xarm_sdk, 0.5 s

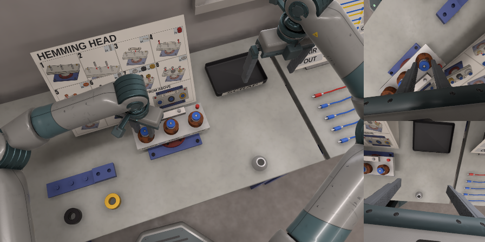R 579 -437 307, 0 0 -100, 0 -100 0, 128. L 551 -53 147, 0 1 -100, 53 85 0, 38. Base. Camera 233 -95 959, 37 -9 -93, -24 -97 0
right.set_servo_cartesian([579.0, -437.3, 307.4, -180.0, 0.1, 0.0])
right.set_gripper_position(850)
left.set_servo_cartesian([550.5, -53.4, 146.8, 179.8, -0.3, 148.1])
left.set_gripper_position(255)
base.move(0.0, 0.0, 0.0)

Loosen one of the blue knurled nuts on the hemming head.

right.set_servo_cartesian([578.9, -437.3, 307.3, -180.0, 0.1, -0.1])
left.set_servo_cartesian([550.2, -53.7, 146.9, 179.7, -0.2, 176.9])
left.set_gripper_position(149)
base.move(0.0, 0.2, 0.0)
